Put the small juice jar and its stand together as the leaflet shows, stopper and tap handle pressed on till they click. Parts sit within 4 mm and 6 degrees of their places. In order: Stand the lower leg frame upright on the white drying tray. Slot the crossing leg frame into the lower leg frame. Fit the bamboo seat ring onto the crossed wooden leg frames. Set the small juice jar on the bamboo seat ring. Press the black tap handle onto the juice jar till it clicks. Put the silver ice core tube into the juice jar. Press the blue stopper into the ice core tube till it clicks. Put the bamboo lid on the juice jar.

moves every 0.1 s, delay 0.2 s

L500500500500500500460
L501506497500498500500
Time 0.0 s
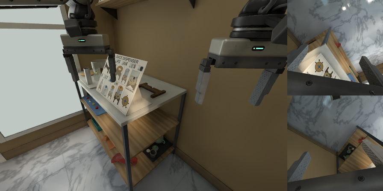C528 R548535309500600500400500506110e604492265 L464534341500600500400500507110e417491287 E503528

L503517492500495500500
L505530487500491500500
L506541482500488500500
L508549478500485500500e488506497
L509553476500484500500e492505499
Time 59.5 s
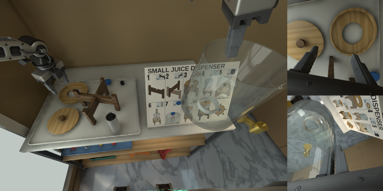C552 R555541316530595492525500597005e600488282 L395612354485599506534500594070e392527286 E497552

L491546502501504503500
L497533501
L500517501501501501500
L500506500
hold
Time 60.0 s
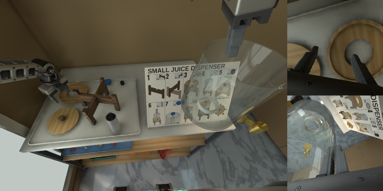C552 R555541316530595492525500597005e600488282 L389632355481598508540500592070e397539289 E497552

hold
L500511502
L500521504500499499500
L500524503
L499519501
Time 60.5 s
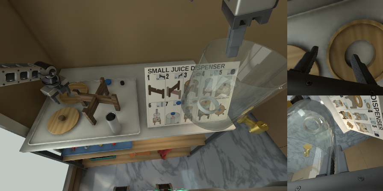C552 R555541316530595492525500597005e600488282 L389637356481598508539500592070e399543291 E497551

L499511500
hold
hold
hold
hold
L500500500500500500460
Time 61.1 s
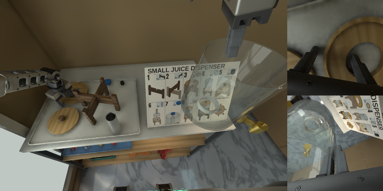C552 R555541316530595492525500597005e600488282 L389642356481598508539500592070e402548292 E497552

L500500500500500500460
L500500500500500500460
L500500500500500500460
L500500500500500500490
L500500500500500500490
L500500500500500500490
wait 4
L500486499
L501470499
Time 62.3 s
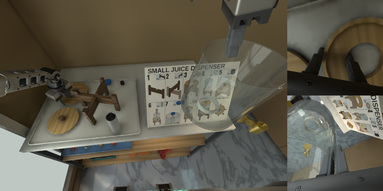C552 R555541316530595492525500597005e600488282 L389642356481598508539500592045e402548292 E497552

L502452499
L505442497e481459491
L507436496
L511437494
L521444489e485475483
